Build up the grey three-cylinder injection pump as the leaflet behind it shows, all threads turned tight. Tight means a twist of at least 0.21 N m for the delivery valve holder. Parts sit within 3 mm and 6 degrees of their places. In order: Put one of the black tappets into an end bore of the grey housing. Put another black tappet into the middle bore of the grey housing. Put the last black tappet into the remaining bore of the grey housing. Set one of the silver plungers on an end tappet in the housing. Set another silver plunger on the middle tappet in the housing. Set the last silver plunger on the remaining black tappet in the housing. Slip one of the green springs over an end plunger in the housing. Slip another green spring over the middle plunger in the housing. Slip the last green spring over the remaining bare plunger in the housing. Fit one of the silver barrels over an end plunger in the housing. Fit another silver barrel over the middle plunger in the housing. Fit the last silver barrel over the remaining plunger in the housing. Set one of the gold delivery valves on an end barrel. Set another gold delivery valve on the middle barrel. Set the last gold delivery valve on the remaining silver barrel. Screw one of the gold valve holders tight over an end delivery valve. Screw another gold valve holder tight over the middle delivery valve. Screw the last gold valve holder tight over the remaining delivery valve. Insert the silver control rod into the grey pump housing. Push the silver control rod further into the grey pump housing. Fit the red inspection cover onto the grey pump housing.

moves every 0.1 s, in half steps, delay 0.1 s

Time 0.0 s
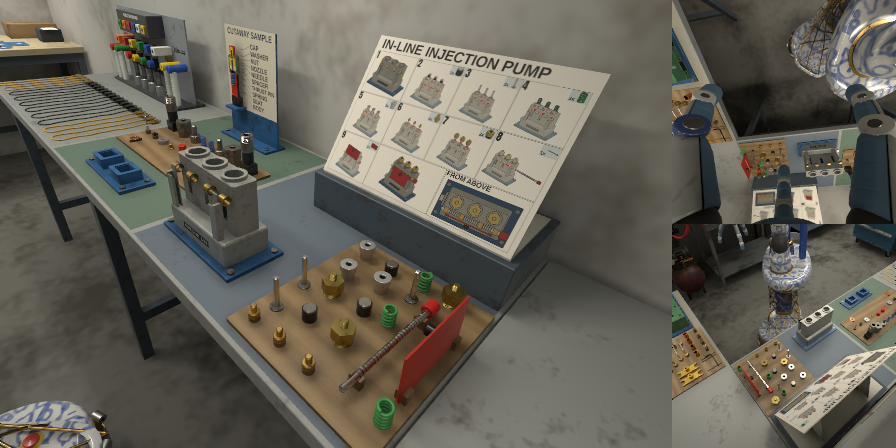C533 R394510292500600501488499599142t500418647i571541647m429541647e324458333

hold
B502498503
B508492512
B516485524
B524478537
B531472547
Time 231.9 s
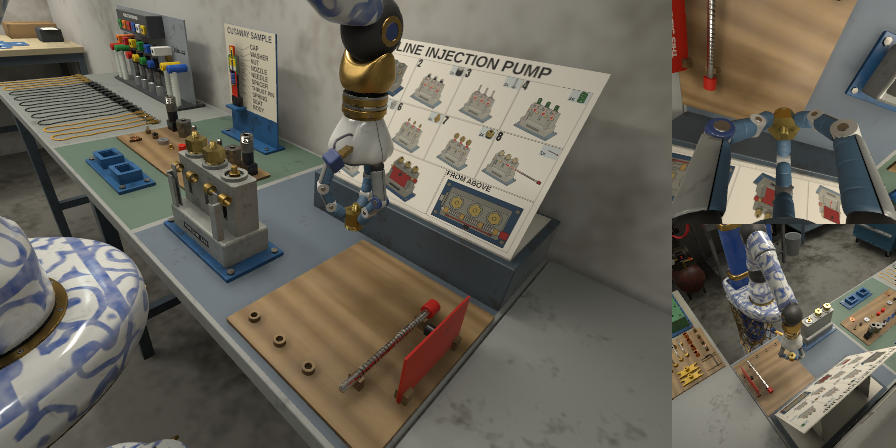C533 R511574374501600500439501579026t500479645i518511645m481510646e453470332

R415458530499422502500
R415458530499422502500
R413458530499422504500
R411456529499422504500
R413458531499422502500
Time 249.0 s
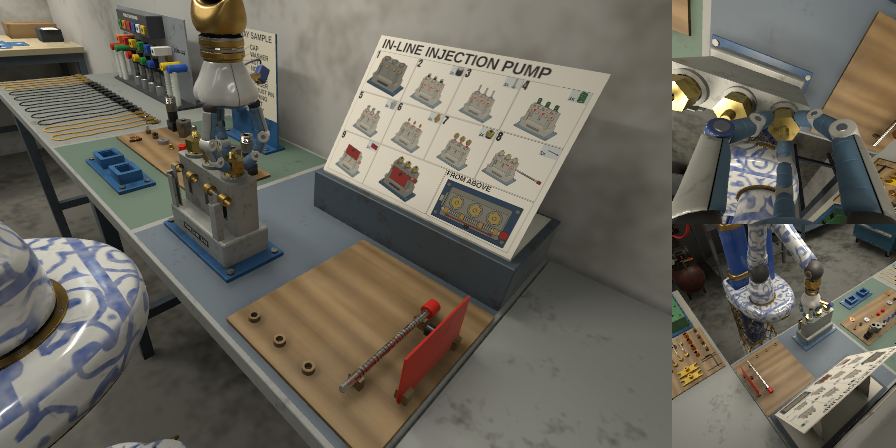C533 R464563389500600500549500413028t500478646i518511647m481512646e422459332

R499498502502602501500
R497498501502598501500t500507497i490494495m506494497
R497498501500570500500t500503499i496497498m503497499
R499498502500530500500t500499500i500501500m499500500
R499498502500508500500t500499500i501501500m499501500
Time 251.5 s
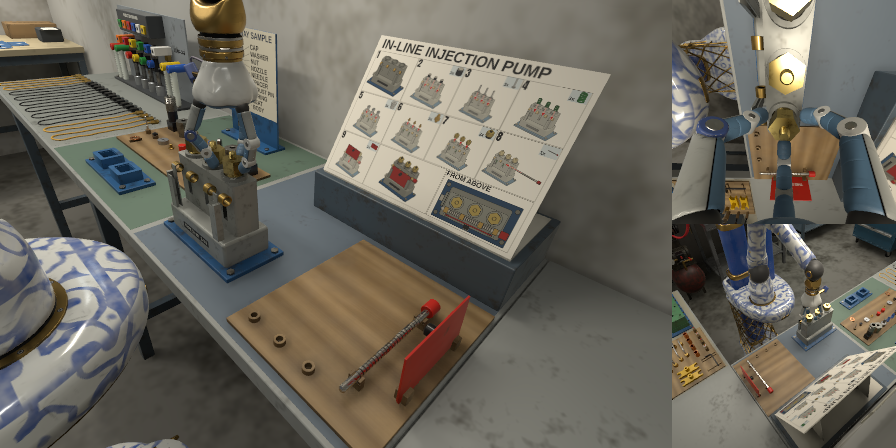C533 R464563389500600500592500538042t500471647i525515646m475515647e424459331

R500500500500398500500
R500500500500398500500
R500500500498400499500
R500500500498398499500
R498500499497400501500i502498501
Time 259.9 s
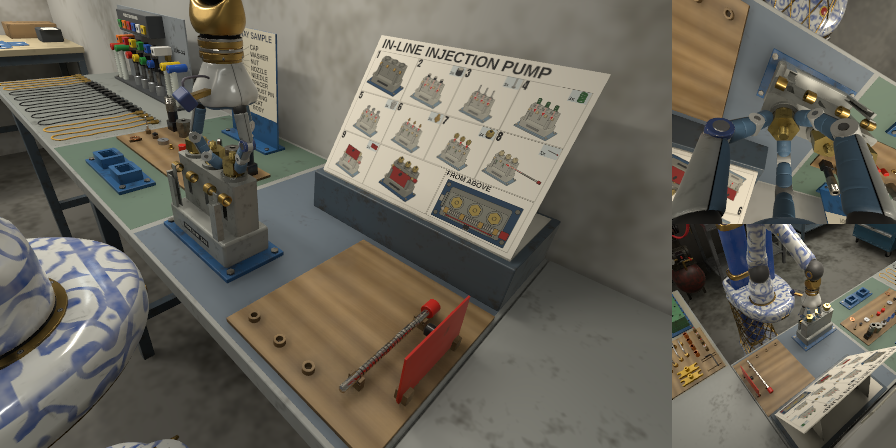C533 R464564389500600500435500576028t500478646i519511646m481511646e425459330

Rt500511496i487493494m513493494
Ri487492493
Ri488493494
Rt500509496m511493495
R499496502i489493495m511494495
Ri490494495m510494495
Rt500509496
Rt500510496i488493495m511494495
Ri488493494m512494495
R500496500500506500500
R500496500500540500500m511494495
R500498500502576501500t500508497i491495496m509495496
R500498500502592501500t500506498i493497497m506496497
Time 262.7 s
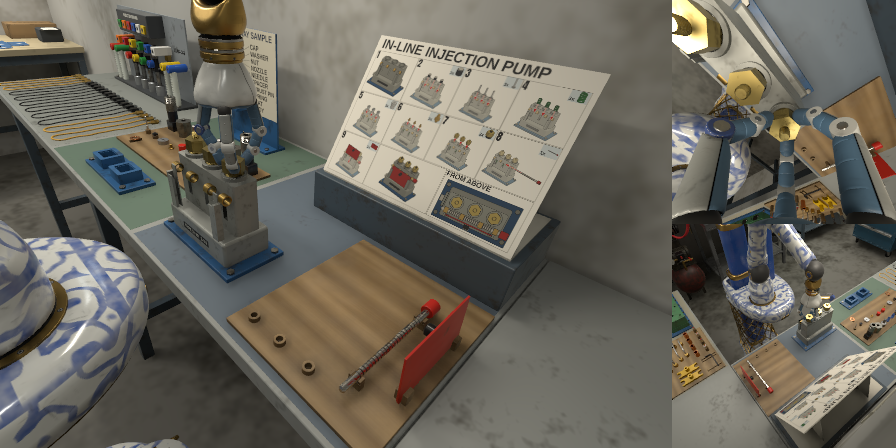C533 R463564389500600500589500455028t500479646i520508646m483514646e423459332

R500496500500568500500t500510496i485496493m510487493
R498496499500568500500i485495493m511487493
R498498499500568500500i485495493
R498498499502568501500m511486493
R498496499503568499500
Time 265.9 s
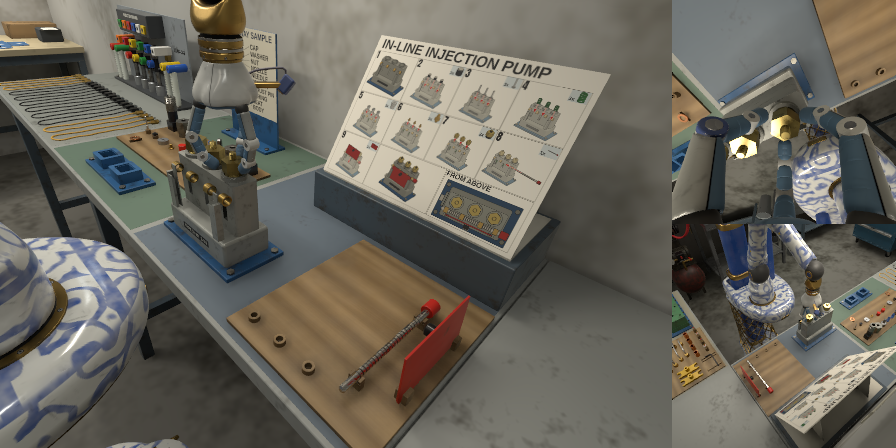C533 R463564390500600500475500403042t500471646i525515647m475515646e422459332

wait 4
R503466497500494500500
R509440490500488500500t500502500i498498500m502499500
R534460473498480499500t500504500i496497500m504498500
R560498456496472499500t500504500i496497500
R572528449496468501500t500504500i495498500m504498500
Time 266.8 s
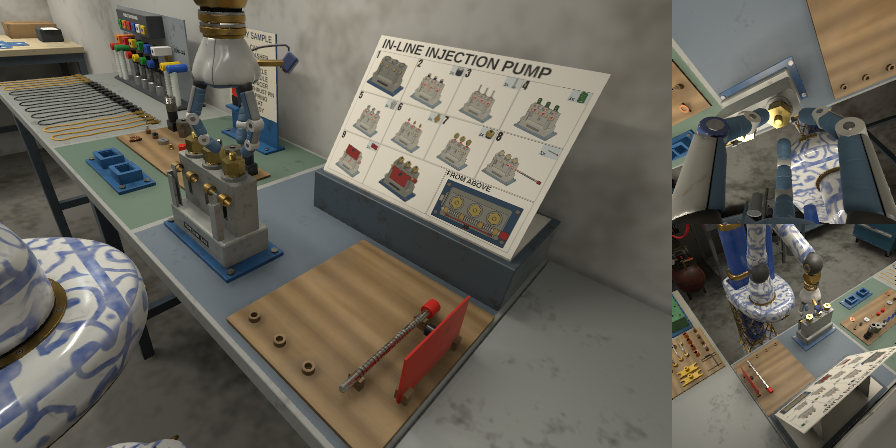C533 R467556387500600500484500401038t500473646i523513647m477514646e420459329

R571540447496470499500t500501500i499500500m500499500
R573544447496470499500t500506498i492496497m507496497
R571544447496470499500t500502500i499499500m501499500e549512505
R571544447497470497500t500503499i495497498m505497499e552512500
R571544447499470497500t500509497i488493494m512493495e552514501
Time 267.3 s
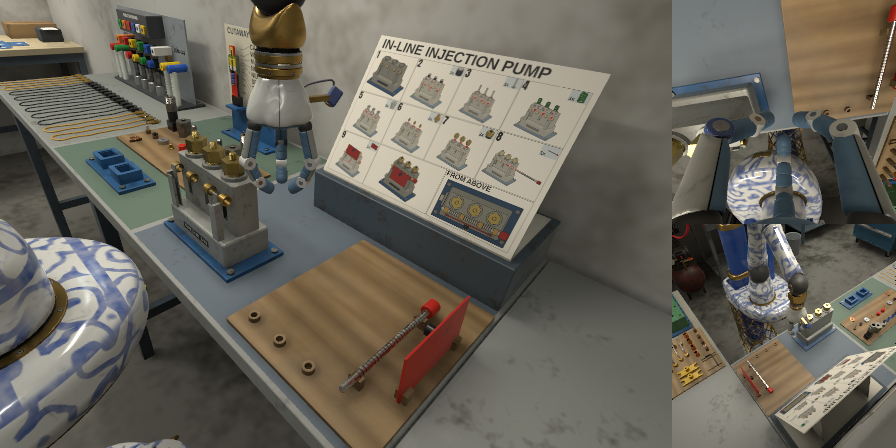C533 R487566372501600497513497401024t500479645i517510645m482510645e431461332

R571544447498470499500t500501500i499499500m501500500e554518502
R571544447496472499500t500497502i506503503m495503503
R571544447497470497500
R570544449497470497500t500497501m496502502
R571544447497470497500
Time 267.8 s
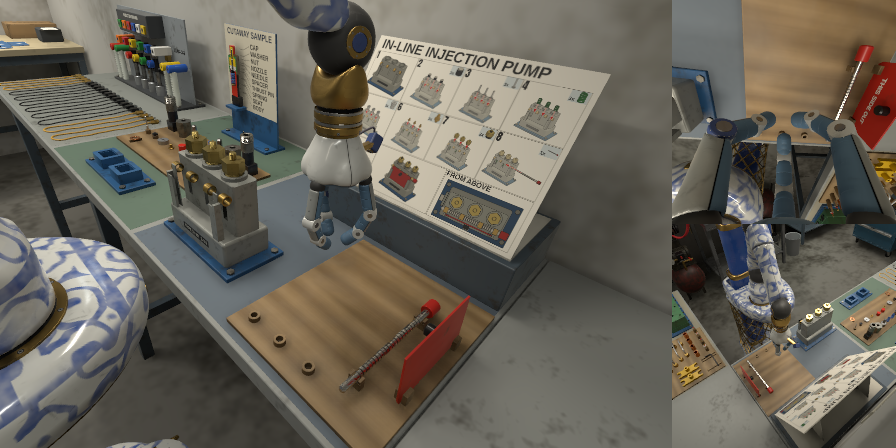C533 R507579358502600495541495409024t500480646i517509646m483510646e447466332

R571544447497470497500
R570542449497472497500
R568540450499472497500
R554534460499478497500e543532476
R539524470499484497500
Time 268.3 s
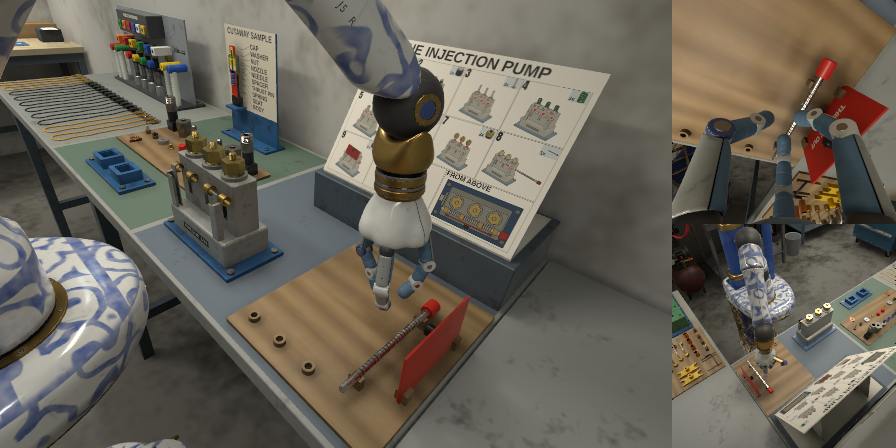C533 R527591344505600494564493424027t500479646i519510647m482511647e463476328

R521512486498490499500
R508504496
hold
R500498500
hold
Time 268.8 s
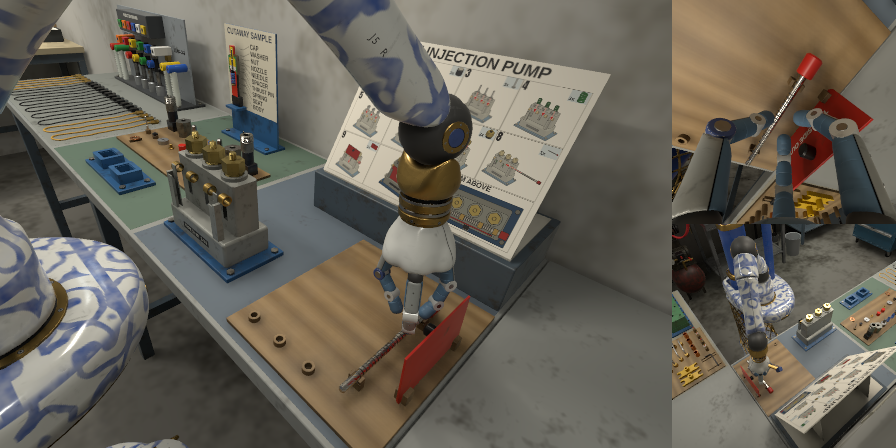C533 R532594339506600494570492429027t500479646i519510647m482511647e468480326

hold
hold
R502518501
R504534499
R504538499
R503532499
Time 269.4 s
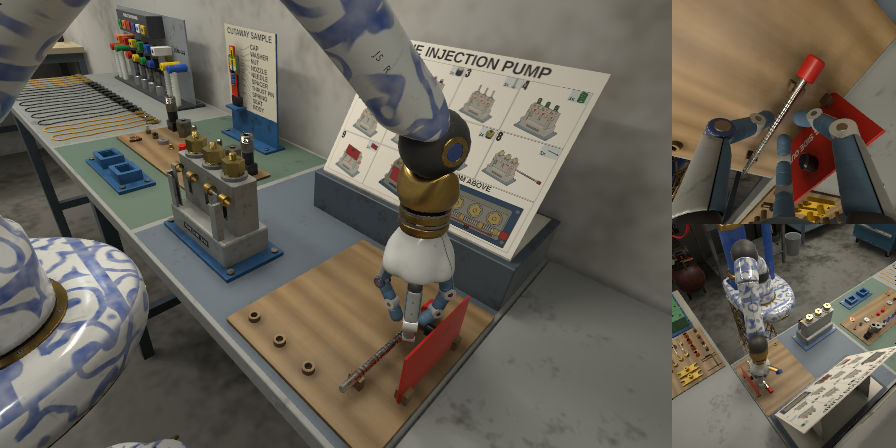C533 R533599339506600494570492429027t500479646i519510647m482511647e470482326

R500520500
R500506500
hold
Rt500502500i497499500m503498500
Rt500505500i495498500m505497500
hold
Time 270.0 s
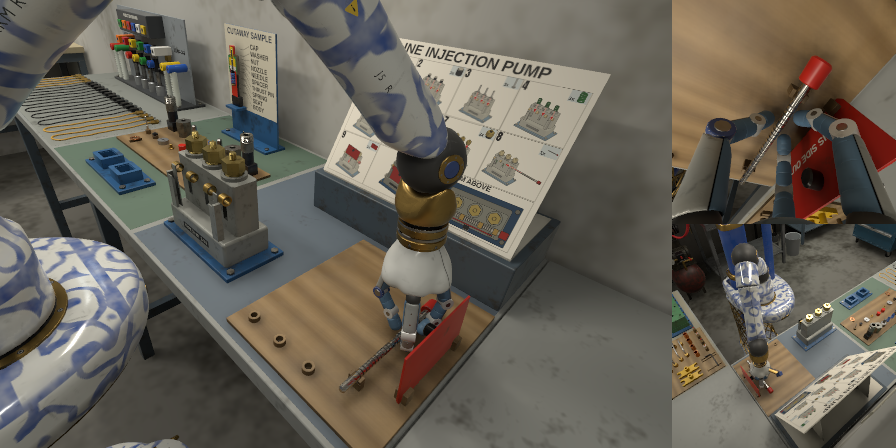C533 R533603339506600494570491429026t500479646i518510647m482510647e472484327

Rt500505500i495497500m505497500
Rt500505500i495497500m504498500
Rt500501500i499499499m502499499
Rt500508496i490494494m511493493
Rt500515491i482488487m519488486
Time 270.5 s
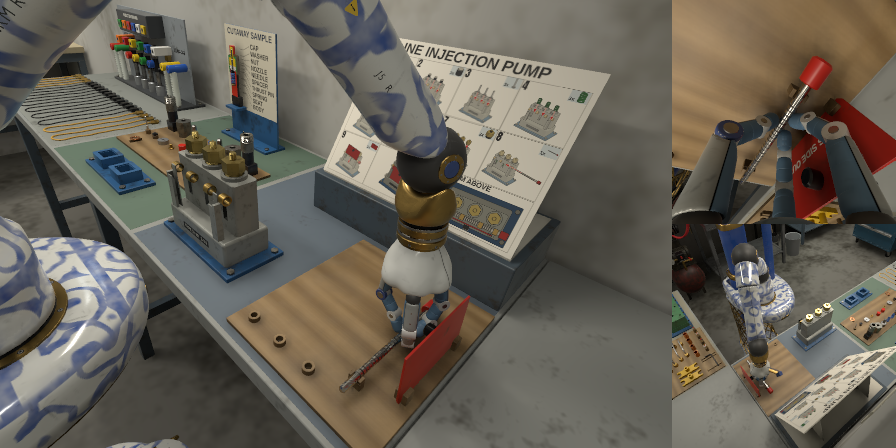C533 R533603339506600494570491429014t500484647i512508647m488508647e472484327

Rt500517490i480488486m520487485
Rt500518490i483489487m517488487
Rt500519489i482488486m518488486
Rt500520488i481487485m519487485
hold
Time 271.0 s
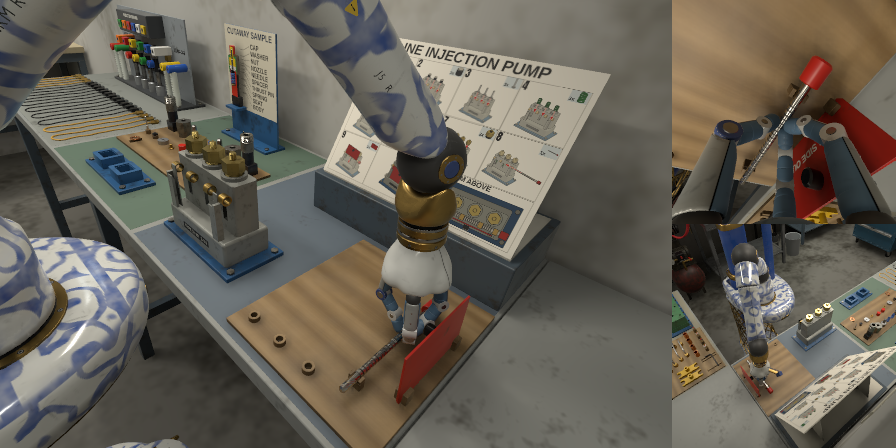C533 R533603339506600494570491429003t500486646i506505643m495505643e472484327

R498496499
R493468502500508500500
R484442503500518500500
R469444505500532500500
R458464508500546500500
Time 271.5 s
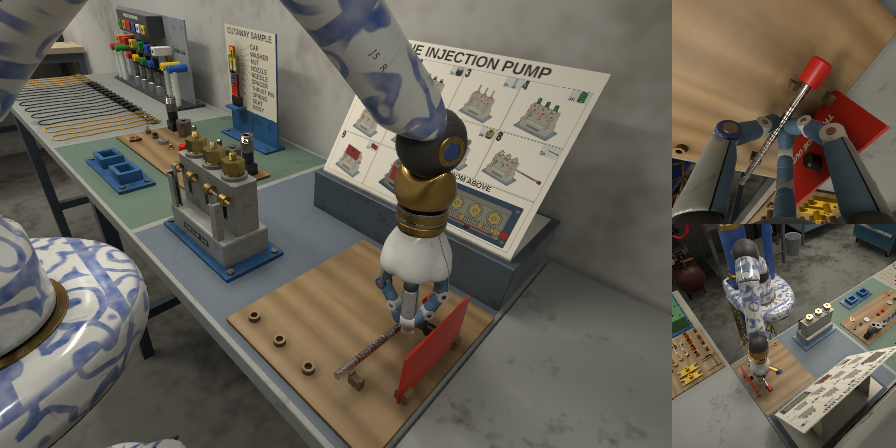C533 R531596340506600493565491425003t500486645i506505643m495505643e468480327

R455474511500554500500
R453476510500554500500
R453476509500554500500
R453476509502554501500
R453476510502554501500
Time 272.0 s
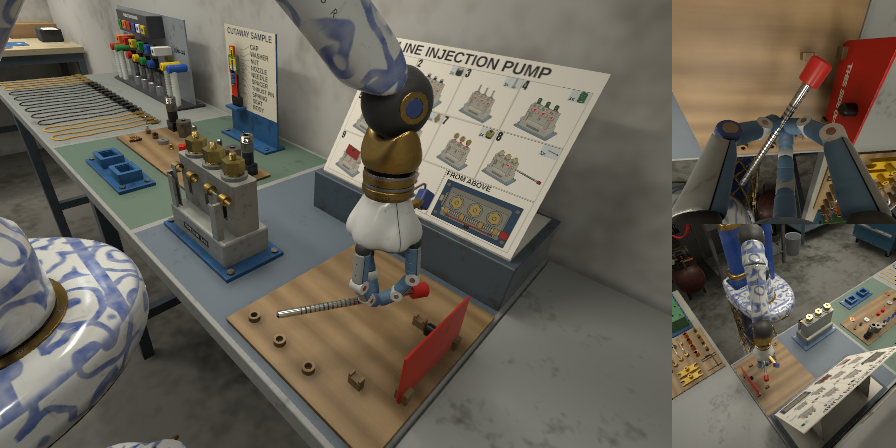C533 R519588342502600491522491403003t500487645i506505643m495505643e457473332

R453476509500554500500
R453476509499552502500e466480500
R453476510499554502500e466482496
R450476512500554500500
R447476515500554500500
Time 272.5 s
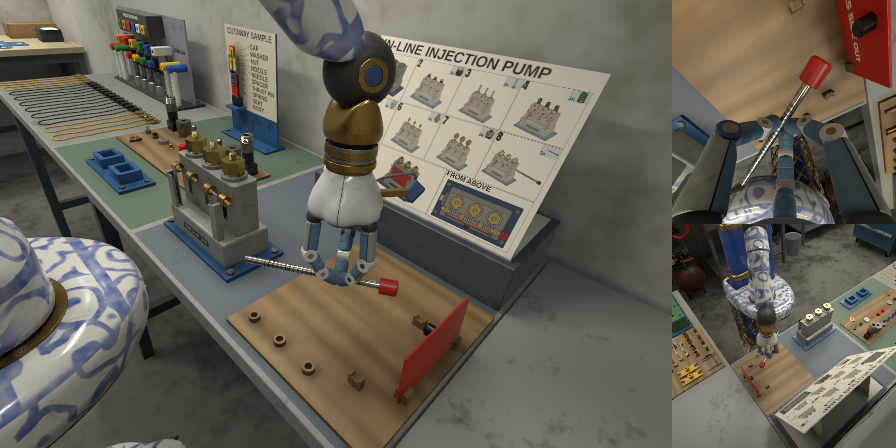C533 R506582344498600492471491405003t500487645i506505643m495505643e447467333

R446476519502552501500
R447478523502548501500
R452484525499534502500
R461492524499520502500
R479496514
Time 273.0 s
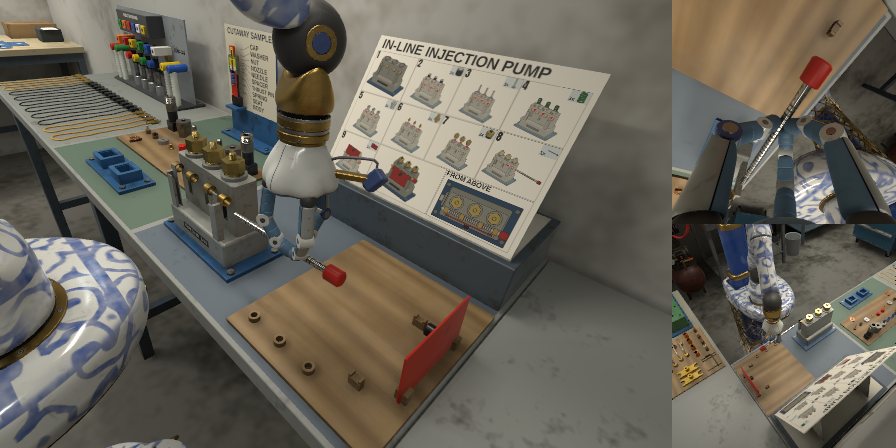C533 R491576350495600494432492427003t500487645i506505643m495505643e435462332

R492496506500502500500
hold
hold
hold
hold
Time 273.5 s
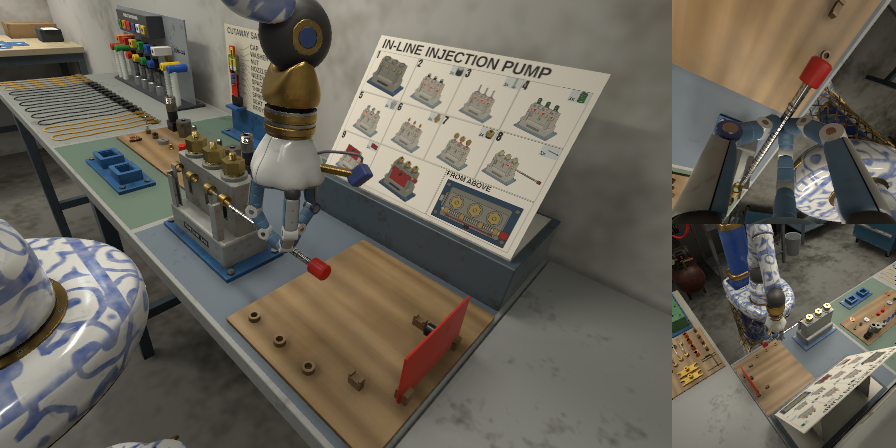C533 R488576352494600494429491430003t500487645i506505643m495505643e433461331

hold
R493498508500502500500
R485496516
R481496519
R479496521
R472498529
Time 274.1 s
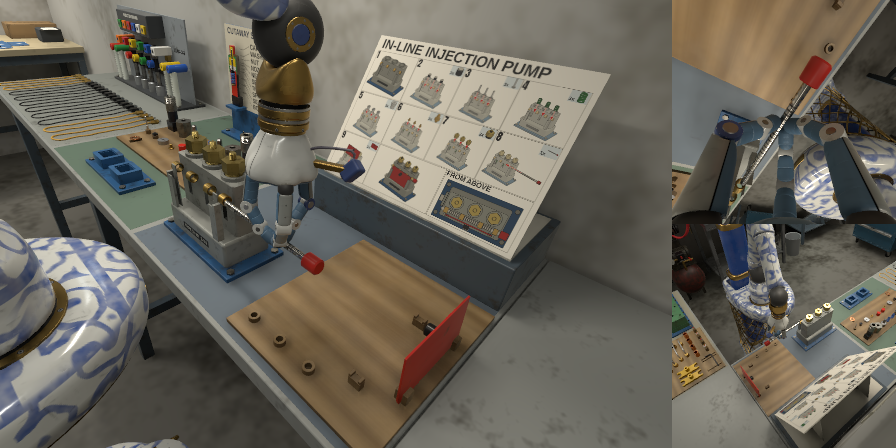C533 R485575354494600494429491430003t500487645i506505643m495505643e432461332

R465498539
R460498542
R460498542
R460498542e481498515
R460500540e473498527
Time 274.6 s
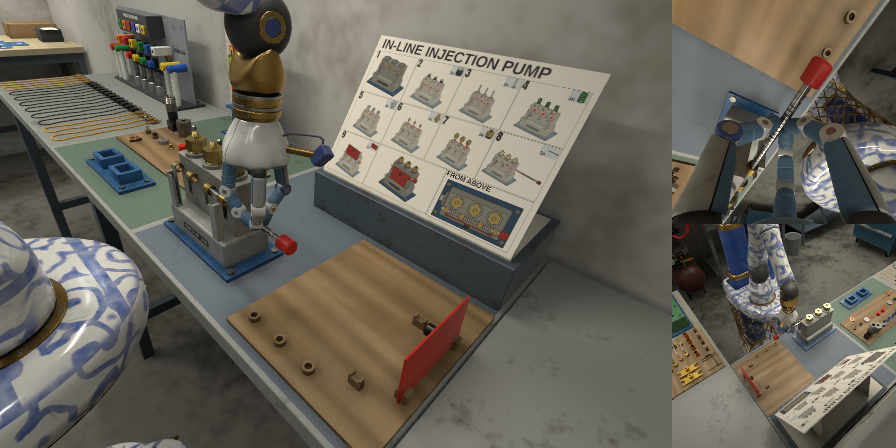C533 R476575364494600493429491430003t500487645i506505643m495505643e428460332

R461500538e469500532
R467500534501500503500e470502528
R479498521e482502517
R493498508e494500505
hold
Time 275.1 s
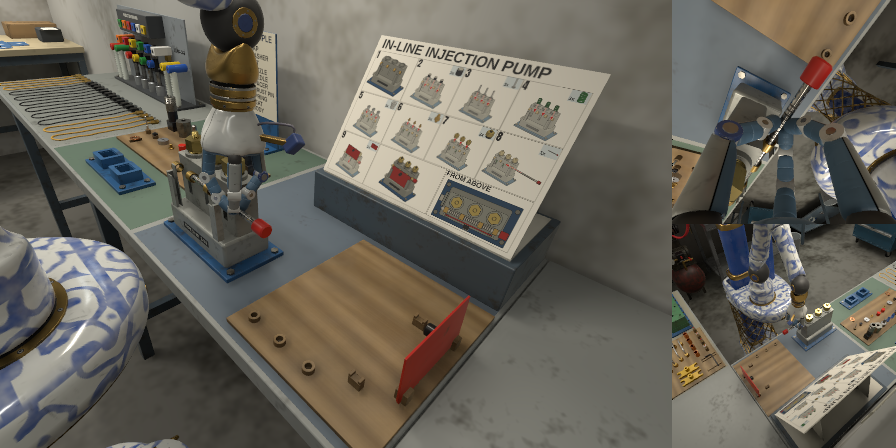C533 R467575373494600494429491430003t500487645i506505643m495505643e421460339

hold
R500500500
Rt500513493i488491490m512490490
Rt500501499i501498499m498498499
Rt500493501i511504503m488504503
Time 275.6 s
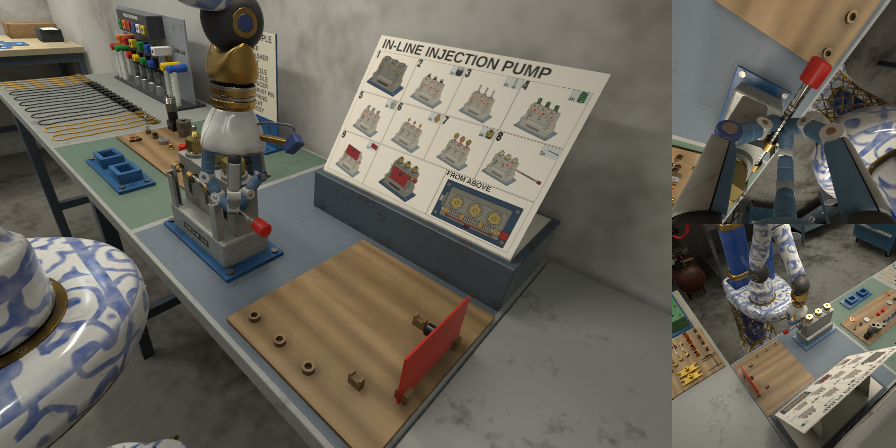C533 R467575373494600494429491430003t500487645i506505643m495505643e421460339

Rt500493502i512505504m488505504
Rt500493501m489505503
Rt500497501
Rt500499500m498501500
Rt500501500
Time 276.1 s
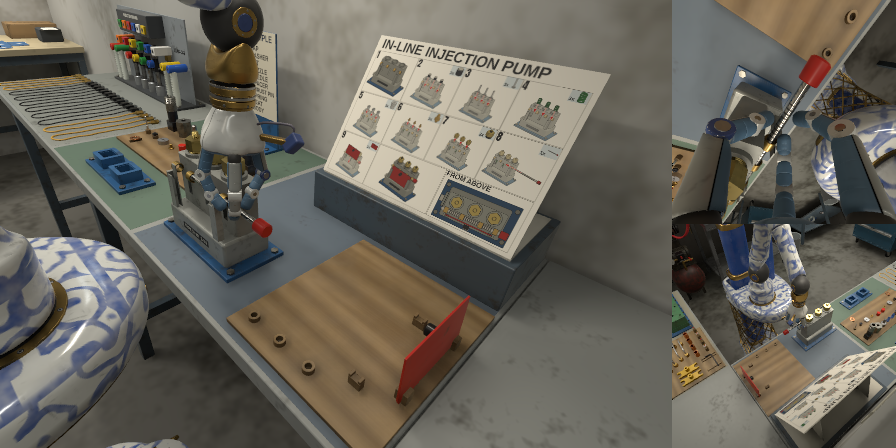C533 R467575373494600494429491430026t500479647i518510647m482511646e421460339

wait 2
R504470493503494499500
R512444487504484499500
R517456478511470499500
R522484476515458500500
R524498476515452500500
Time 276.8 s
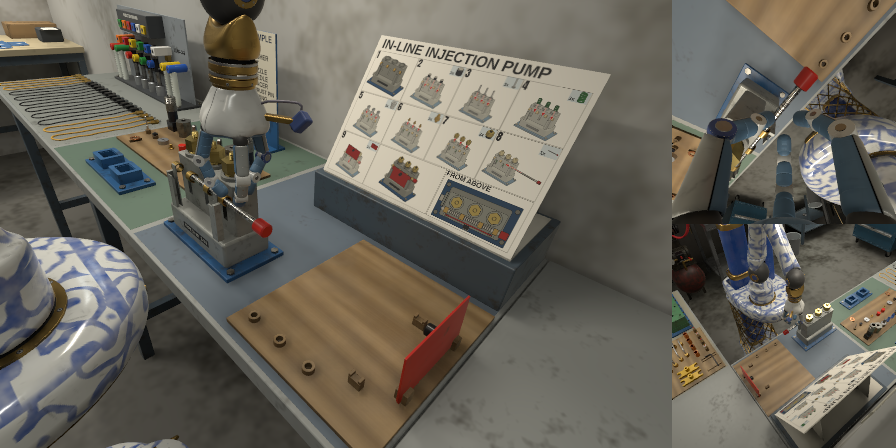C533 R470567370495600499442496419026t500479647i518510647m482511646e419459331

R524500476515450498500
R524502476517450499500
R522502476517450499500
R524502476515450498500
R524502476515450500500
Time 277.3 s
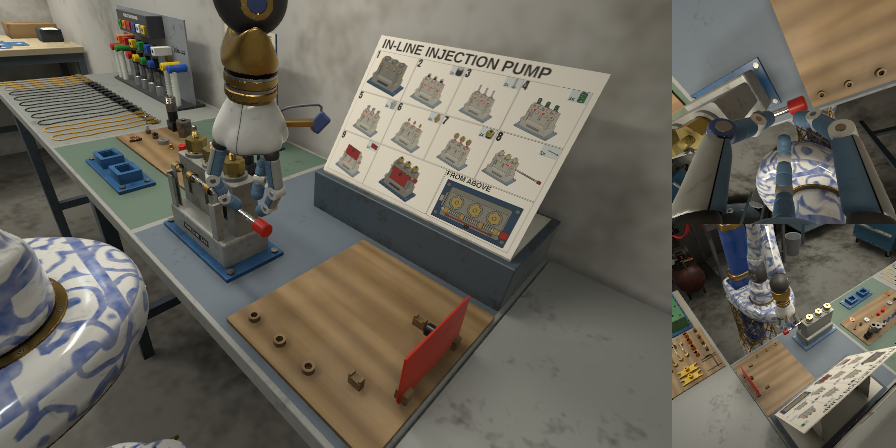C533 R476568364492599512485511402026t500479647i518510647m482511646e420458328

R524502476516450501500
R524502476517450499500
R524502476517450499500
R524504476517450499500
R524504476517450499500
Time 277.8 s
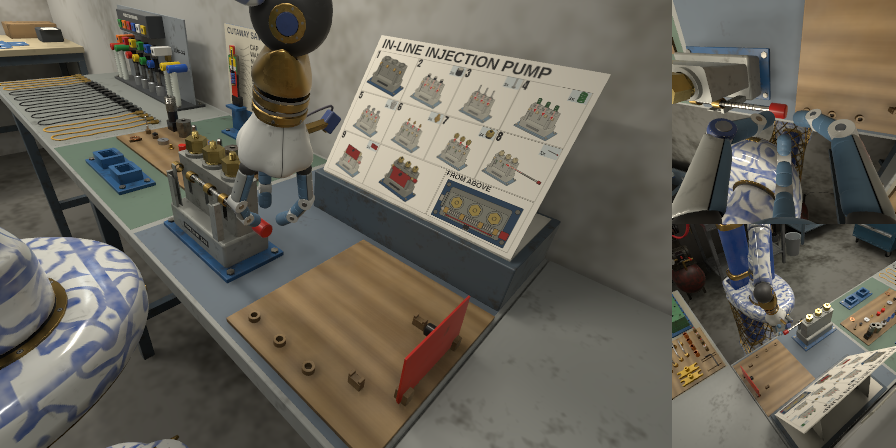C533 R483568358484596522531526409026t500479647i518510647m482511646e427460332

R522506476515450500500
R521522479515454500500
R519538485513460500500
R508540496509476499500
R491534508
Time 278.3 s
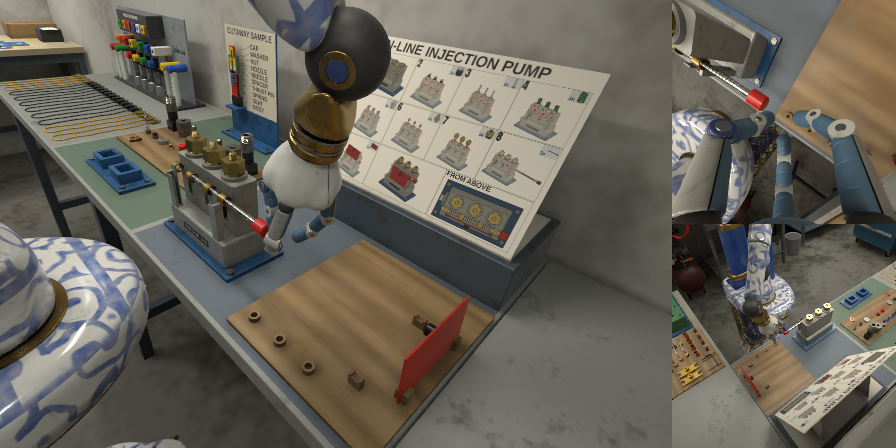C533 R488574353474593527564537433026t500479647i518510647m482511646e440465338

R479520519
R475506528
R467500534
R460500540t500492503
R462502541t500491503
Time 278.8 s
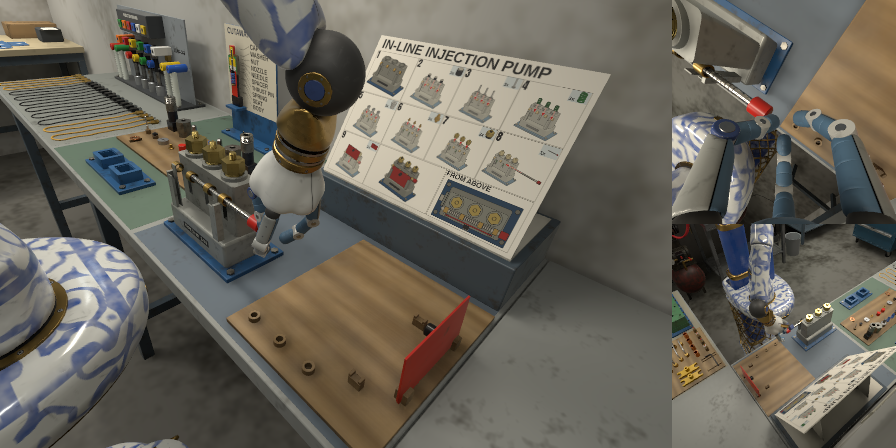C533 R482578359474593527565538434023t500483645i518510647m482511646e439465339

R472500531t500495502
R478498524t500499501
R481498519
R488498511t500501500
hold
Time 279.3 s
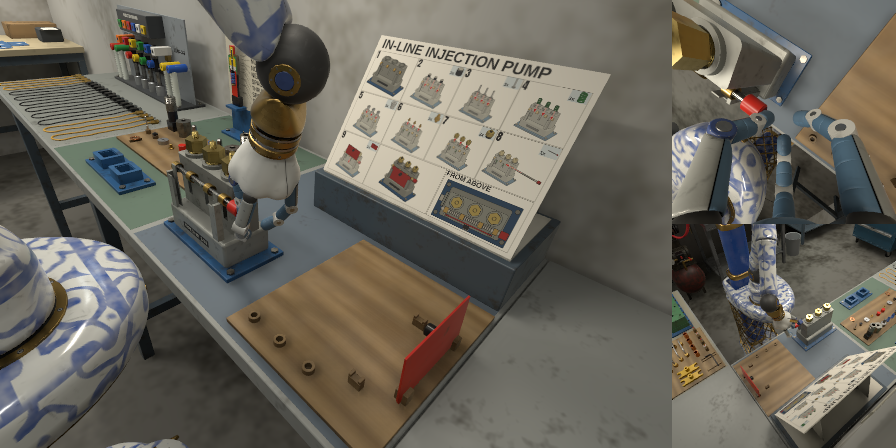C533 R475578366474593527565537434026t500479647i518510647m482511646e434463339

R500500500
hold
hold
hold
Rt500501499
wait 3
R497500503
R494500506
R494500506
R494500506t500499501
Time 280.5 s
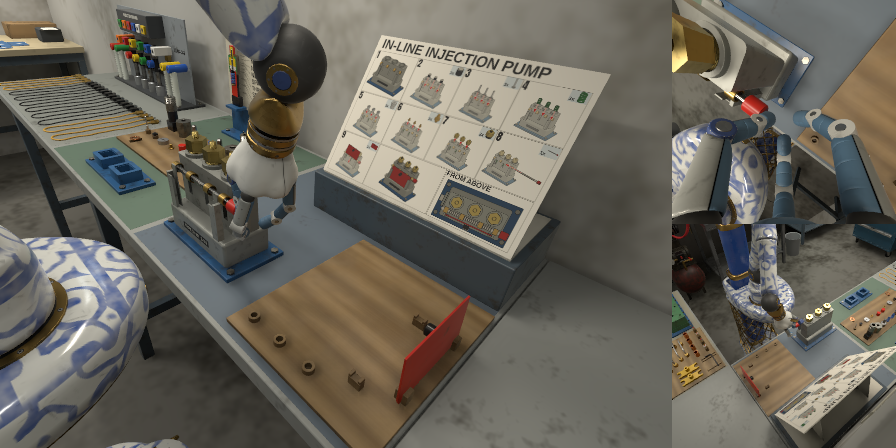C533 R474578367474593527565538434025t500480646i518510647m482511646e433463338

hold
hold
hold
Rt500499500
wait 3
R528500477497500497500i499500499m501499500
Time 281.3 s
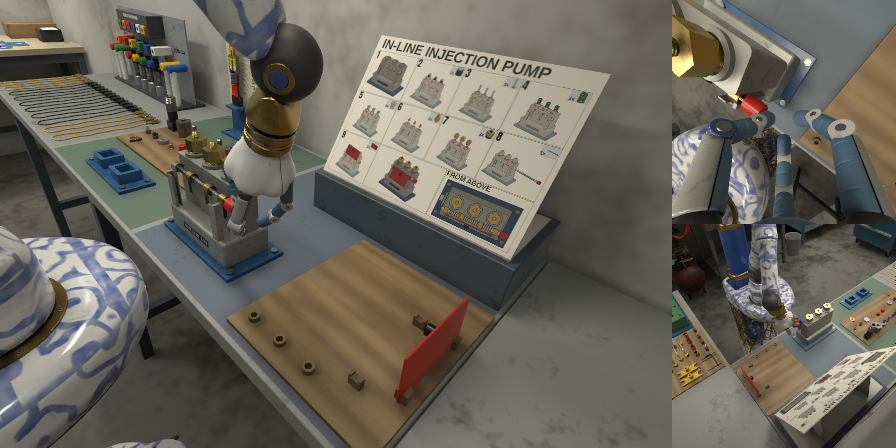C533 R473578368474593527565538434025t500480646i518510647m482511646e433462338

R559500453494500494500
R578502445492500493500t500501500
R585502441488500490500
R587504441487502488500
R588504439487502488500e542524519
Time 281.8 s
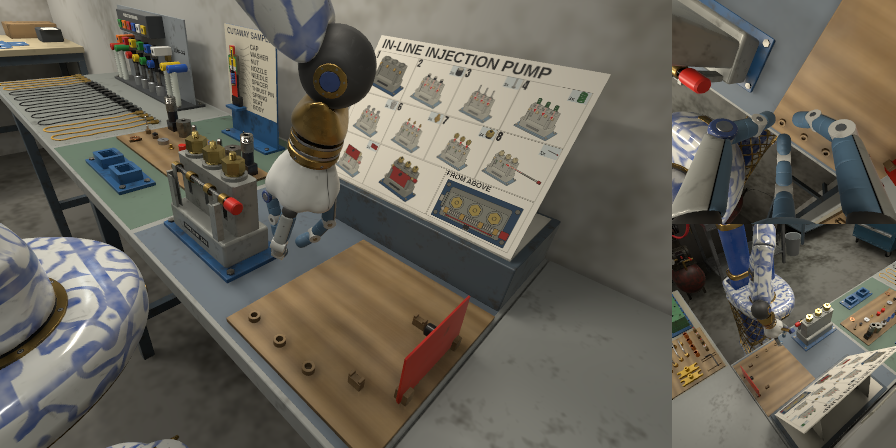C533 R492578355480596520567528432024t500480646i517510646m483510646e440466341

R590502440487500488500e544528520
R589502442487500488500
R589504442487502488500
R590504440488500486500
R587504441488500486500
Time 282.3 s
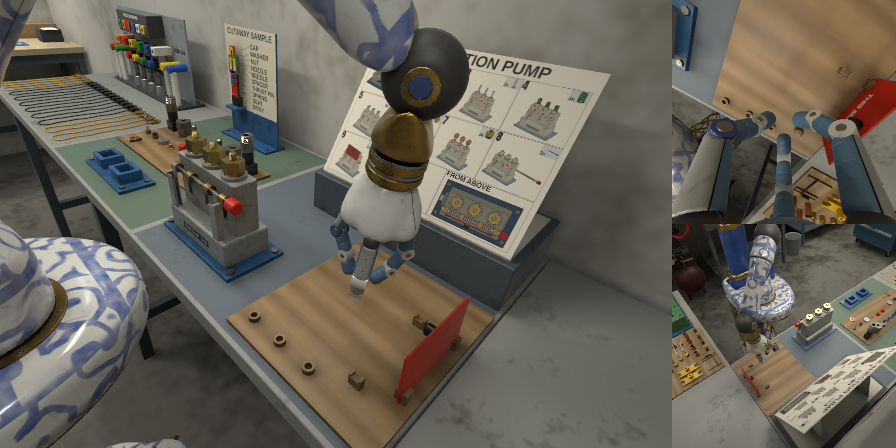C533 R517580338490599509569513429024t500480646i517510646m483510646e453473345

R585502443488502486500
R571502453489502488500
R552502468492500491500
R529500482
R511500493
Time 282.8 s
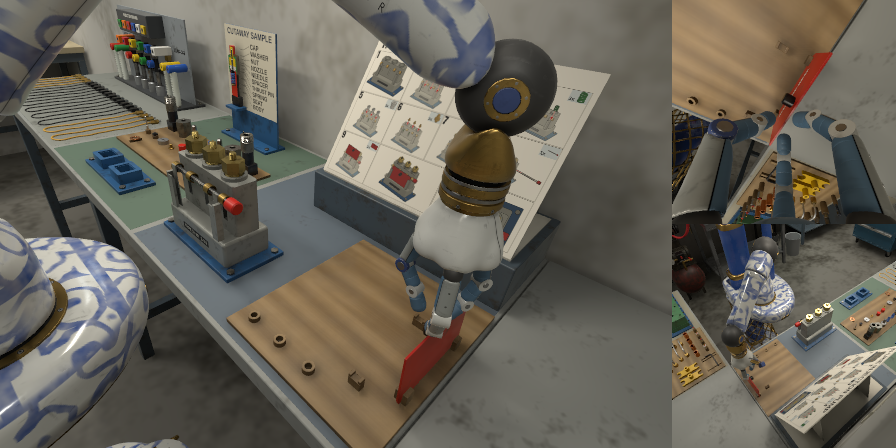C533 R536580326499600500569501428024t500480646i517510646m483510646e464482344

R503498499
hold
hold
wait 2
R504514501
R508528502500498500500
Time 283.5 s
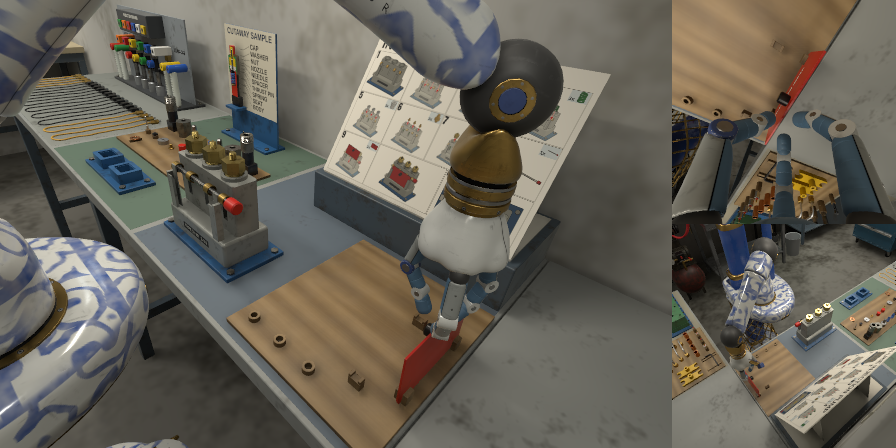C533 R536581326500600500569500428024t500480646i517510646m483510646e465482344

R508532502
R504526501
R500514500
R498504499
hold
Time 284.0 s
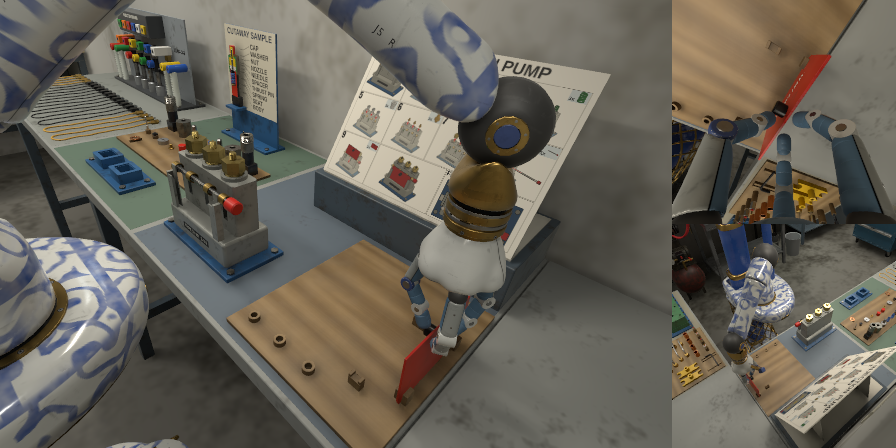C533 R538587326500600500570500429024t500480646i517510646m483510646e468485344

Rt500502500i499499500m502499500
Rt500505500i497498500m504498500
hold
Rt500505500i497498500m504498500
Rt500505500i497498500m504498500
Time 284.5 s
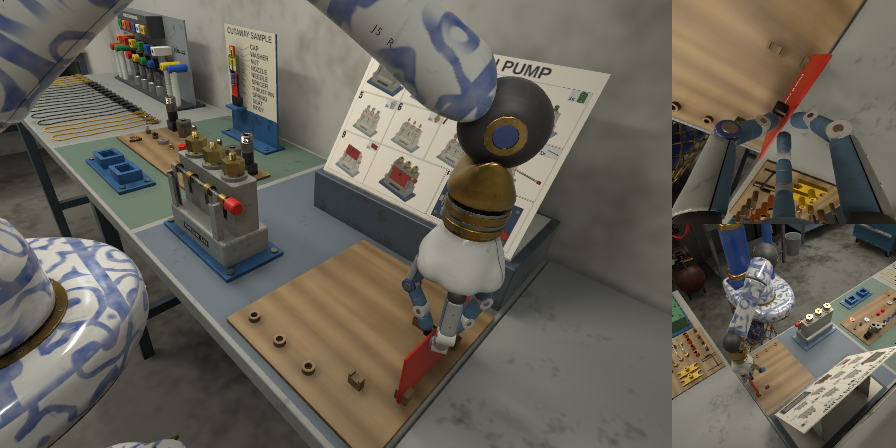C533 R537587326500600500570500429016t500485646i514509646m486508646e468485344

Rt500505500i497498500m504498500
Rt500505500i496498500m504498500
Rt500505500i496498500m504497500
Rt500499500i499499500m504497500
Rt500499499i501500500m505496499
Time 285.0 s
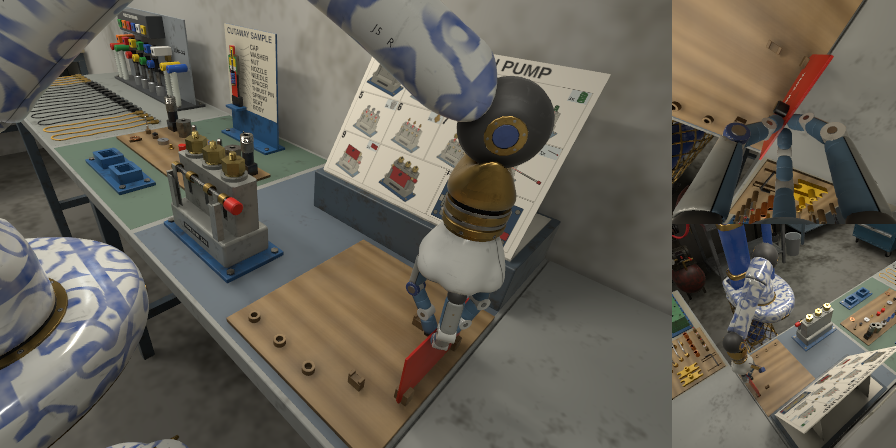C533 R537587326500600500570500429006t500491647i510507647m491507647e468485344

Rm506496499
Rt500511495i490493494m510493493
Rt500520490i479488486m519488485
Rt500525486i474485480m524484478
Rt500523486
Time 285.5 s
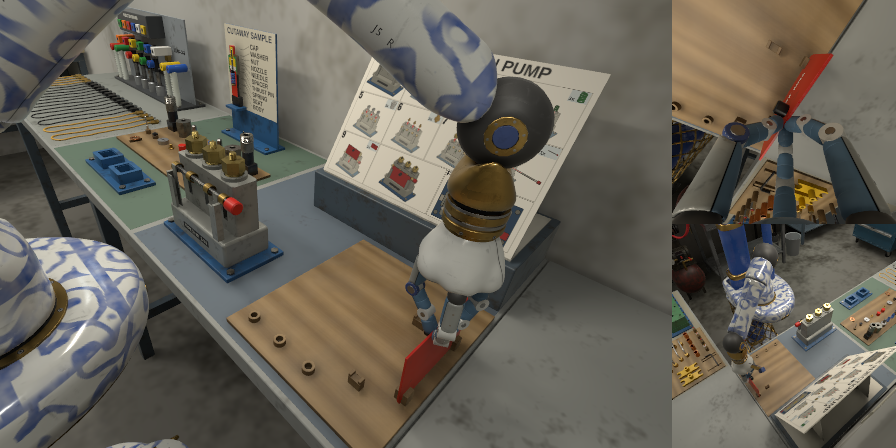C533 R537587326500600500570500429000t500492646i507505645m496505646e468485344

hold
hold
R500470500
R498440499500498500500
R486420504500490500500
R472412514500480500500
